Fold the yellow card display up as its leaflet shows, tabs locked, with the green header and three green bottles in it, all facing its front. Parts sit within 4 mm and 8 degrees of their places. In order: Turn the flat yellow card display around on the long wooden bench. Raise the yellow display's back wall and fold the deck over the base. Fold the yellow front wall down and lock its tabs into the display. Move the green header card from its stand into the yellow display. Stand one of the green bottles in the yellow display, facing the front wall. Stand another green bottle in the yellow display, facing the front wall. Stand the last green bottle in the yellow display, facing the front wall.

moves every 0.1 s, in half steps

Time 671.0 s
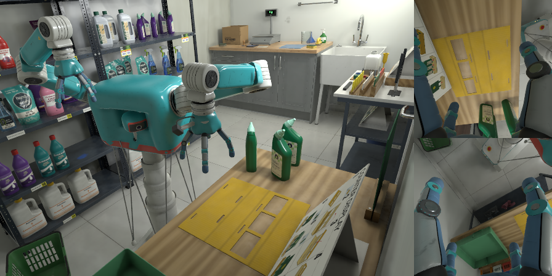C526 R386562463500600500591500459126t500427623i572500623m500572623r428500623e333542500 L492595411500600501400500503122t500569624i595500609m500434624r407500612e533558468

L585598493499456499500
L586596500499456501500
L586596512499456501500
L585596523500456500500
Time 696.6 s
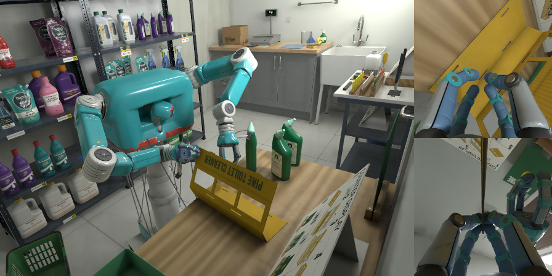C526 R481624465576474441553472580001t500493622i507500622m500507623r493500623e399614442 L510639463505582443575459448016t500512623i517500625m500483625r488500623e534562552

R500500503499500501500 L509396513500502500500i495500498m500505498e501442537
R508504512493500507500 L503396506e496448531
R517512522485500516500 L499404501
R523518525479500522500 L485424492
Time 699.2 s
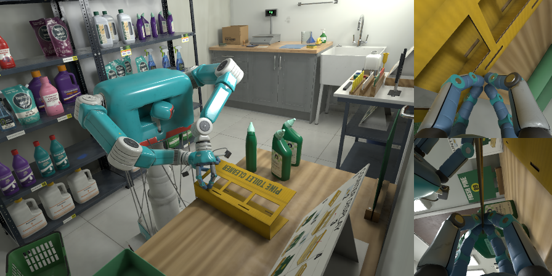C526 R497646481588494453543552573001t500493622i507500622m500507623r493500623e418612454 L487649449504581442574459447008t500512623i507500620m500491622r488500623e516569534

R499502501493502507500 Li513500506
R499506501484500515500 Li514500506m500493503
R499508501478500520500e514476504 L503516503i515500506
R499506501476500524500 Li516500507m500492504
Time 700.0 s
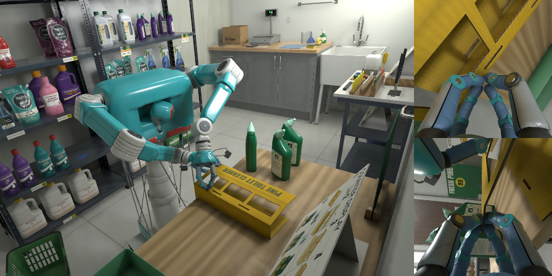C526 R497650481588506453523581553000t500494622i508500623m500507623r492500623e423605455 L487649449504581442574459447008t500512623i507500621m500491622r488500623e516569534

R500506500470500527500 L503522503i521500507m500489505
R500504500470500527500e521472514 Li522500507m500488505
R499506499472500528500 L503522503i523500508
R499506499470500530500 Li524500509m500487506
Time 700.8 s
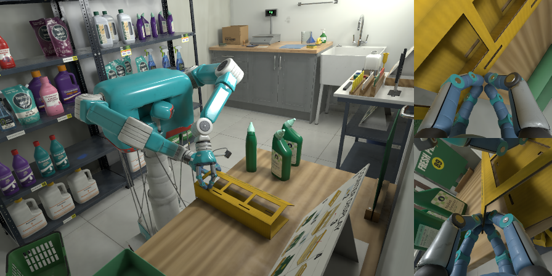C526 R496655480583520447487598517000t500494622i508500623m500507623r492500623e429596460 L488649449504581442574459448008t500512623i508500621m500491622r488500623e516569534

R496506498470500530500
R495506497470500530500 Li530500509m500483507
R495506497472500528500e520478525 Li530500509
R495506497472500528500 L503524503i531500509m500482507
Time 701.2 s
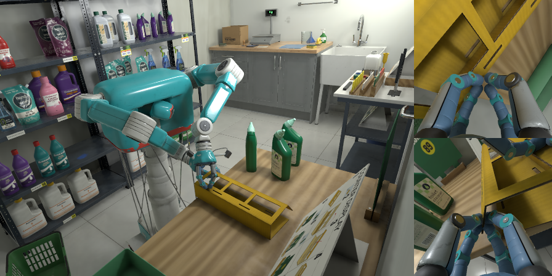C526 R495658479578525442467594498000t500494622i508500623m500507623r492500623e433592464 L488649449504581442574459448008t500512623i509500622m500491623r488500623e517568534

R493504495472500528500 Li531500508m500482506
R493504495470500530500 Li532500508m500481506
R492502494469500528500
R492502494470498527500 Li533500508m500480506
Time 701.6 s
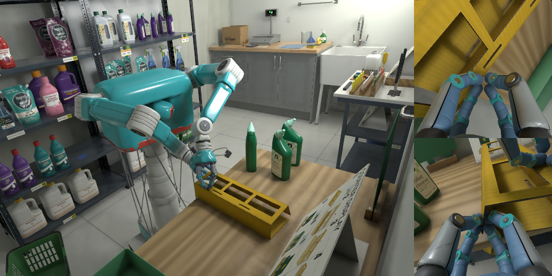C526 R494659478572528437449583479000t500494622i508500623m500507623r492500623e436589469 L488649449504581442574459448008t500512623i509500622m500490623r488500623e517568534

R492500494473500527500
R493500495475500526500 Li534500508
R495500497479500522500 Lm500479506
R495498497485500516500e504502507 Li535500507
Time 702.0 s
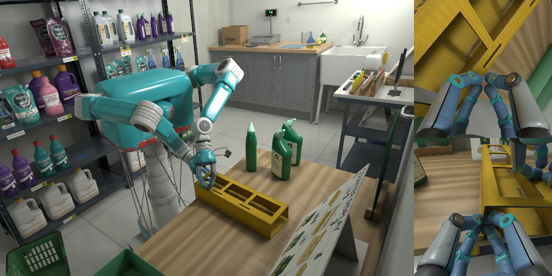C526 R492660476567529432436568466000t500494622i508500623m500507623r492500623e438587473 L488649449504581442574458448009t500512623i510500623m500490623r488500623e517568534

R497498500490500509500 Li535500507
Lm500479505
R499498501 Li535500507
hold
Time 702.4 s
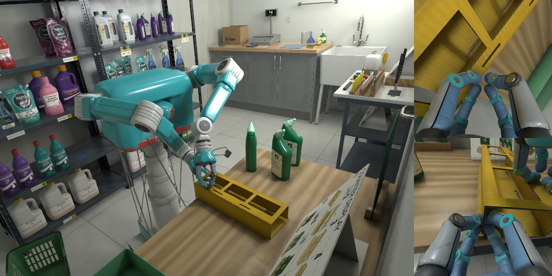C526 R492660476566529431433565463000t500494622i508500623m500507623r492500623e438587473 L488649449504581442574458448012t500512623i511500623m500487623r488500623e516568534

hold
R497500500499500501500 L504526502
R497504500 L504524502
R497506500499500501500
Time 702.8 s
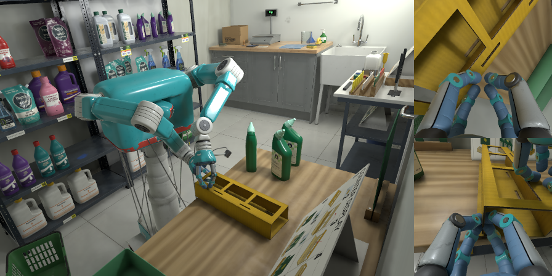C526 R492660476566529431433564463000t500494622i508500623m500507623r492500623e438588473 L488649449504581442574459448015t500512623i513500623m500484624r488500623e516568534

R496506498 L503526500m500488504
R493504495 L501524499
R492502494 L499524496m500489504
R490502492 L497526494m500490504
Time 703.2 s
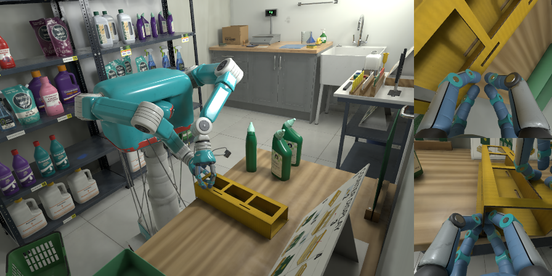C526 R492661476566529431433564462000t500494622i508500623m500507623r492500623e438588473 L487649449504581442574459447015t500512623i513500623m500484624r488500623e516569534

R490502492 L499526496m500491504
R497500500 L504526502i531500507m500492504
R500502503 L508526506
R501502504 L510526508m500493503
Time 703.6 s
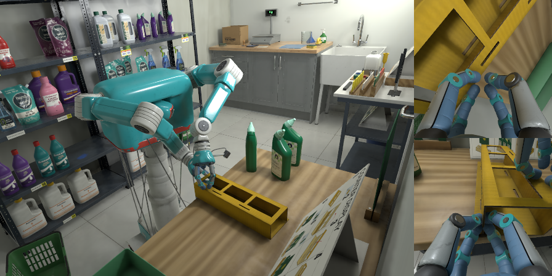C526 R491661475566529431433564462000t500494622i508500623m500507623r492500623e438589472 L486648448504581441574458447014t500512623i514500624m500484625r488500623e516569534

Li530500506m500494503
L508526506
Li529500506m500495502
Lm500496502
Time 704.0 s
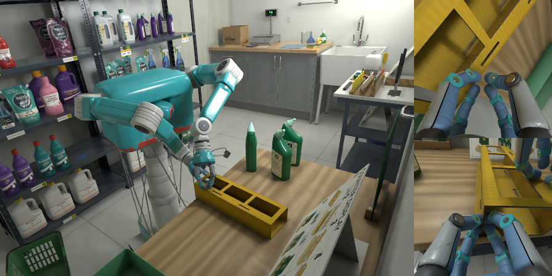C526 R491661475566528430433564462000t500494622i508500623m500507623r492500623e438589473 L487648448504581441574459448014t500512623i513500624m500485625r488500623e516569534

R501506504
R501510504 Lm500497501
R500514503 Li528500506
R500516503 Lm500498501
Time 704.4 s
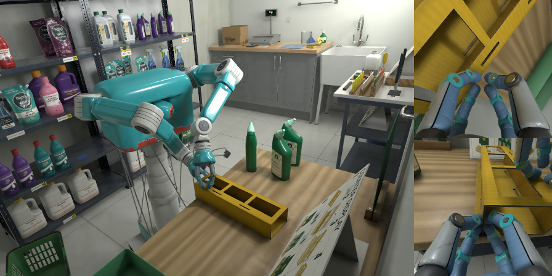C526 R491662475566528430433564462000t500494622i508500623m500507623r493500623e438589473 L487649449504581441574458448014t500512623i513500624m500485625r488500623e516569534

Lm500498501
Li528500506m500499501
Li527500506
Lm500500501
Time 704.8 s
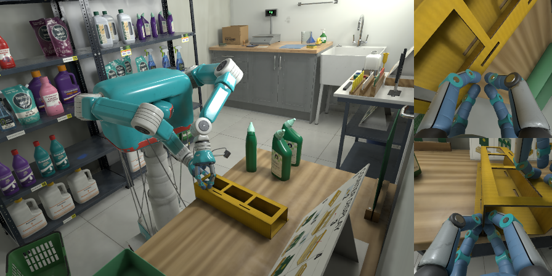C526 R491662475566527430433564462000t500494622i508500623m500507623r493500623e439590473 L487649449504581441574458448013t500512623i513500624m500486624r488500623e516569534

hold
R499506501504500499500 L507520505m500501500
R499498501507500493500t500519486i471500477m500472477r528500477 L507518505
R499496501t500507496i489500494m500489494r511500494 L507516505i526500506m500501499
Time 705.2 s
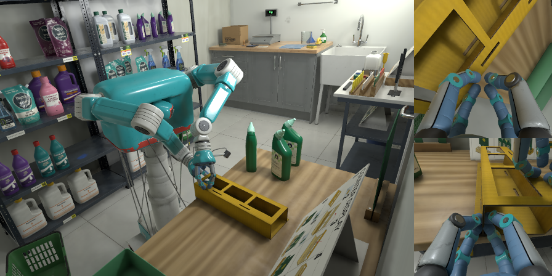C526 R491662475567527431435566463000t500493622i507500623m500507623r493500623e438590472 L487649448504581442574459447013t500512623i513500623m500486625r488500623e516569534

R499496501503500497500t500499500i501500500m500501500r499500500
Rt500498500i503500500m500502500r498500500
Rt500498499i503500499m500502499r498500499 Lm500502499
Rm500501499r499500499 Li525500507
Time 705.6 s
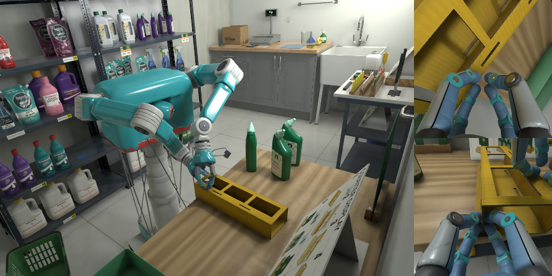C526 R491662475567527431435567464006t500490623i510500623m500510623r490500623e438589472 L487649448504581442574459447013t500512623i513500623m500486624r488500623e516569534

Ri501500500 Lm500502498
Lm500503498
R499498501
R493496507
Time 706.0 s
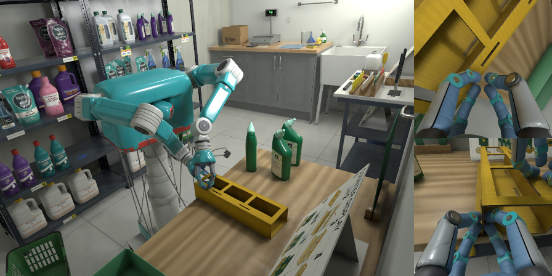C526 R491661476567527431436567464008t500489622i511500623m500511623r489500623e438589472 L487649449504581442574459448013t500512623i513500624m500486624r488500623e516569534

R485494513 Li524500506m500504498
R475492523
R469490531t500501500 L507512505t500501500i525500506m500503498r498500500
R469488531i501500500m500501500r499500500 L507494505
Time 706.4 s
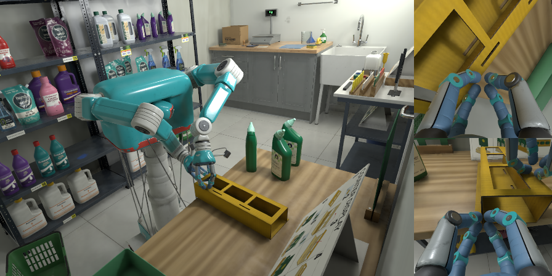C526 R486660480567527431436567464007t500490622i511500623m500511623r489500623e439589473 L487649449504581442574459448012t500512623i513500624m500487623r488500623e516569534

R472488528t500499501 L505470503t500504500i529500505m500498499r495500500e498474507
R482492519t500498501 L503454503t500511500i534500501m500488501r489500501
R493496507 L499450501i520500497
L499468501i493500496
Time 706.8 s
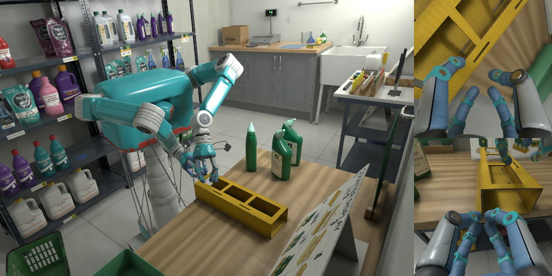C526 R482659484567527431436567464009t500488623i512500623m500512623r488500623e439590474 L488641449504582443574459447027t500521623i544500627m500481623r480500623e516563536

L499488501i482500496
Li481500497m500498500
hold
Rm500501500 L499496501
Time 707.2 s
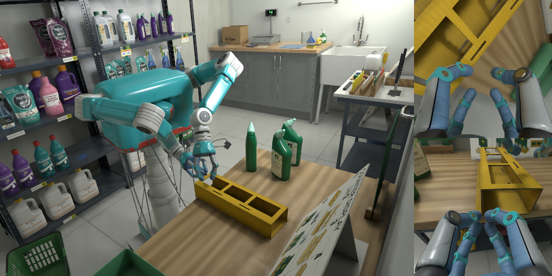C526 R482659484567527431436567464010t500488623i512500623m500512623r488500623e439590474 L488640449504582443574459447034t500524623i526500623m500477623r476500624e516562536

R499492501e500496500 L499490501e507506502
R499480501e499486501 L499480501e515508505
R500468503e499474501 L500470503e518502505
R499458501e496464501 L500458500e517492507
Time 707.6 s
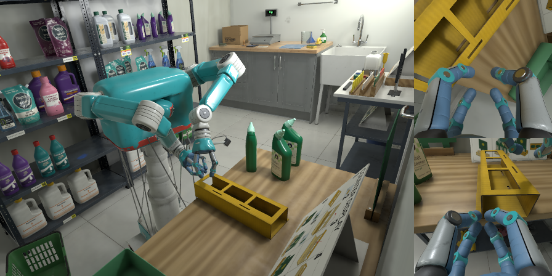C526 R482655484567527431436567464011t500488623i512500623m500512623r488500623e439586474 L488636449504582443575459447034t500524623i524500623m500476623r476500624e519563537

R499450501e497456500 L500450500e514486506
R500456500e497460500 L499454501e510484505
R500462500e499466501 L499460501e507482505
R500466500e499470501 L499466501e505484503
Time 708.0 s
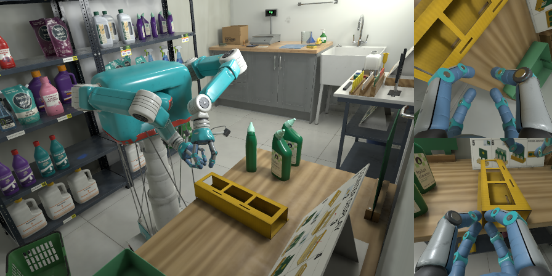C526 R482645484567527431435567464011t500488623i512500623m500512623r488500623e438577474 L488626449504582443575459447034t500524623i524500623m500476623r476500624e521559538

R499466501e499470501 L499468501e504482502
R499462501e499466501 L499462501e504478502
R499458501e499462501 L499458501e504476502
R499458501e499462501 L499458501e504476502
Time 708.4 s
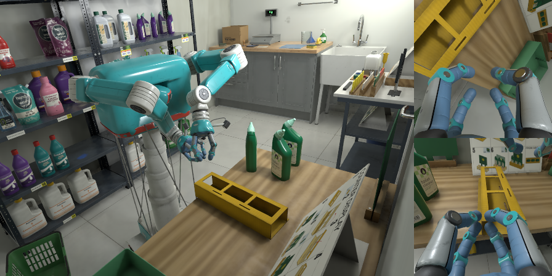C526 R482637484567527431436567464011t500488623i512500623m500512623r488500623e438569474 L488618449504582443575459447034t500524623i524500623m500476623r476500624e522554539

R499458501e499462501 L499456501e504474502
R499454501e499458501 L499454501e504474502
R499452501e499456501 L499452501e503472503
R499460501e499466501 L499462501e503478503
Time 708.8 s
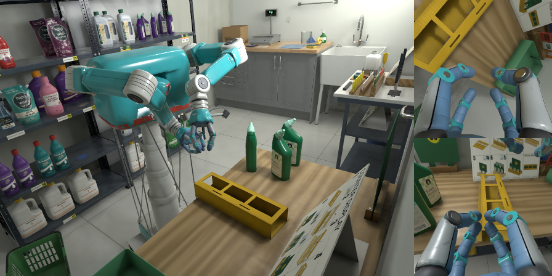C526 R482629484567527431436567464011t500488623i512500623m500512623r488500623e437559474 L488609449504582443574459447034t500524623i524500623m500476623r476500624e523548539

R499466501e499470501 L499466501e504482502
R500460500e499464501 L499460501e504478502
R499454501e499460501 L499456501e503476503
R499458501e499464499 L499458501e504482502
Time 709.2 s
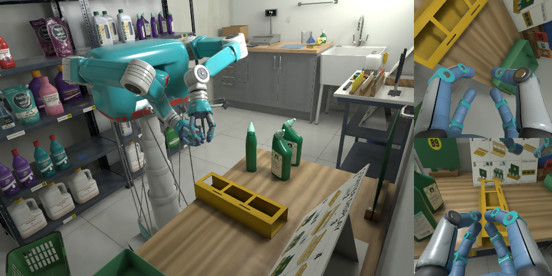C526 R482619484567527431436567464011t500488623i512500623m500512623r488500623e437551474 L488600449504582443574459447034t500524623i524500623m500476623r476500624e523543540

R499464501e499470501 L499464501e504486502
R499474501e500476503 L499472501e501488501
R499486501 L499484501e501500501
Le501510501
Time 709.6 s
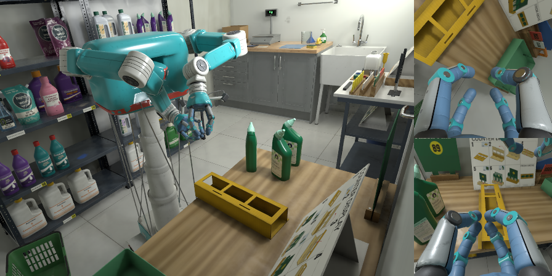C526 R482614484567527431435567464011t500488623i512500623m500512623r488500623e437545474 L488595449504582443574459447034t500524623i524500623m500476623r476500624e524541540

L499498501
hold
hold
hold
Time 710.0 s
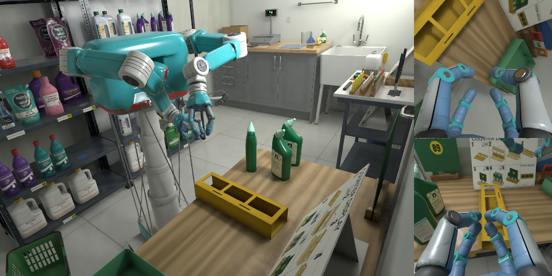C526 R482614484567527431435567464011t500488623i512500623m500512623r488500623e437545474 L488595449504582443575459447034t500524623i524500623m500476623r476500624e524542540

Re495508491
Re487522479
R499496501e483528475
Re487522482
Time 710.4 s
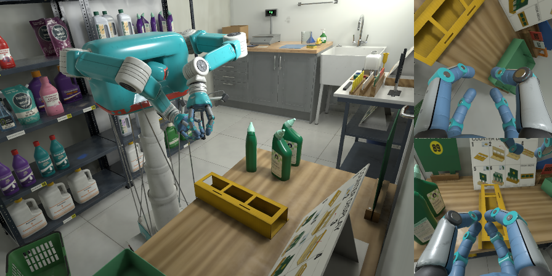C526 R482614484567528431435567464011t500488623i512500623m500512623r488500623e434549471 L488595449504582443575459447034t500524623i524500623m500476623r476500624e524542540

hold
L500496503
hold
hold
R497498500 L497498500
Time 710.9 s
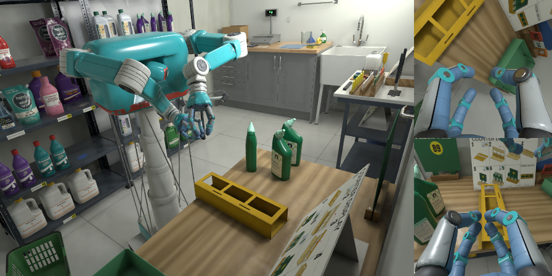C526 R482614484567527431435567464011t500488623i512500623m500512623r488500623e434550470 L488595449504582443575459447034t500524623i524500623m500476623r476500624e524542540

B506501494
B517501483
B529500466
R502500493 L502502493 B541499446
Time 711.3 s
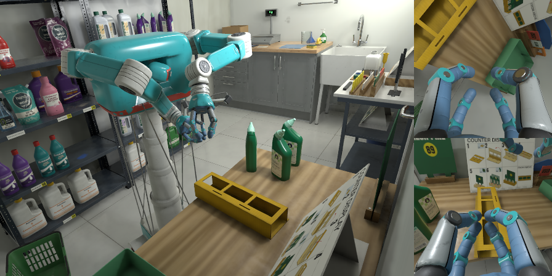C526 R485614475565527429434567466011t500488623i512500623m500512623r488500623e436550464 L489595439502582442572459445034t500524623i524500623m500476623r476500624e528542532

B550497433
L497498497500502500500 B557495426
B561492428
B562490435
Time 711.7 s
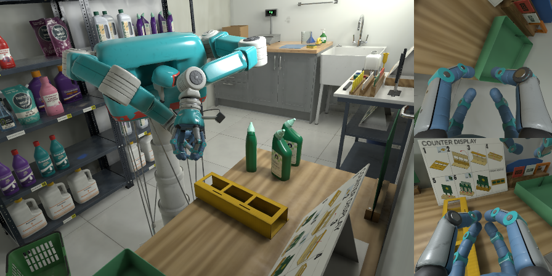C526 R480614442547527416428567482011t500488623i512500623m500512623r488500623e431550443 L476595406489582443558459429034t500524623i524500623m500476623r476500624e535542491

B560489445
B555488463
R500496503 B547486479
L501494504 B535485490
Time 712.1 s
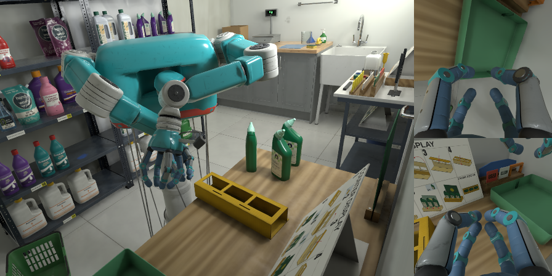C526 R473614416533528410426567494011t500488623i512500623m500512623r488500623e423550424 L464595382480582446545459421034t500524623i524500623m500476623r476500624e534542450

R500494508 L501494507500498500500 B523484503
L499492511 B512483514
B505483511
B502484484
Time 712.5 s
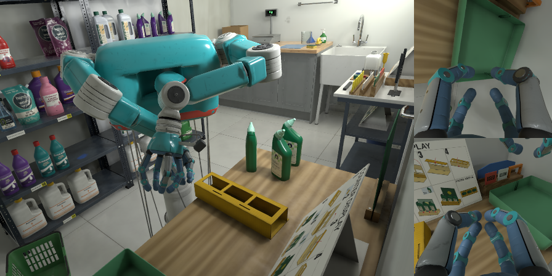C526 R474614411532528409426567494011t500488623i512500623m500512623r488500623e424550419 L464595377480582446545459421034t500524623i524500623m500476623r476500624e536542444

B501484458
R495500497 L493498498 B501483443
L495498497 B502482440
R499498499 L499498499500502500500 B502480450
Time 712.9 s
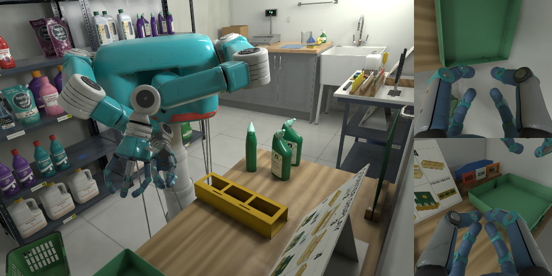C526 R459614408517527405426567506011t500488623i512500623m500512623r488500623e411550423 L444595375471582450532459415034t500524623i524500623m500476623r476500624e525542431

B501478470
B501476488
R503496506 L503496506
L500496506
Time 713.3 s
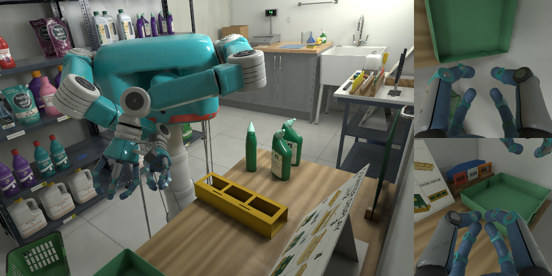C526 R454614406512527405427567510011t500488623i512500623m500512623r488500623e407550424 L437595375468582452527460413034t500524623i524500623m500476623r476500624e521542425

hold
R501498501
hold
hold
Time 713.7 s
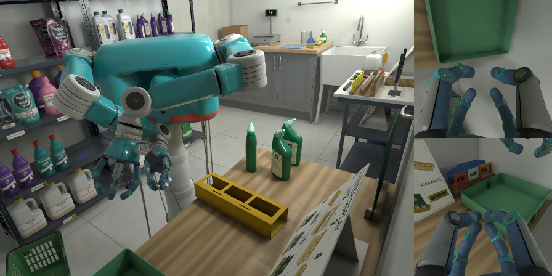C526 R454614406512528405427567510011t500488623i512500623m500512623r488500623e407550424 L438595375468582452527460413034t500524623i524500623m500476623r476500624e522542426

L532498512503494503500 B500500500
L568498522507486507500
L600498528511476512500
L616496533515470516500
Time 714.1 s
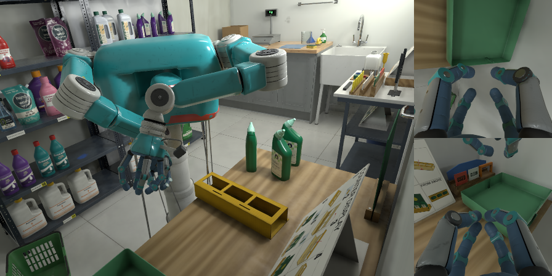C526 R454614406512528405427567510011t500488623i512500623m500512623r488500623e407550424 L455595379469583453541467415034t500524623i524500623m500476623r476500624e536543427

L623492538517464519500e618498539
R499498501 L628488535520458519500
L630484534522454521500
R499496501 L631482535523450522500
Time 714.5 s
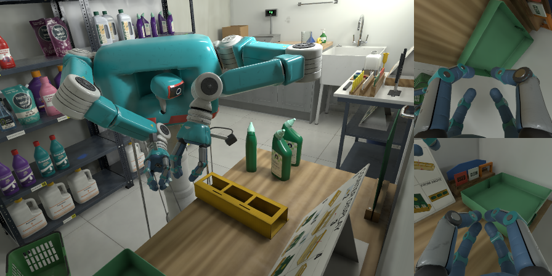C526 R454614406512528405427567510011t500488623i512500623m500512623r488500623e407550424 L483593387471585456571488431034t500524623i524500623m500476623r476500624e561543438

L630478537523448522500e599484580
L628476535524444524500e589472587
L627474534524442524500
L629474532524440524500
